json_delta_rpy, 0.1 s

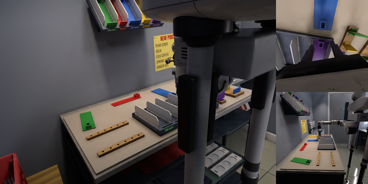R 645 -321 110, 0 0 -100, 39 -92 0, 55. Base. Camera -126 440 484, 80 -48 -36, -54 -84 -9

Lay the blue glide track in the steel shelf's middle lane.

{"arm": {"position": {"x": 3.1, "y": 0.0, "z": -0.9}, "rotation": {"roll": 0.0, "pitch": 0.0, "yaw": -7.9}}}
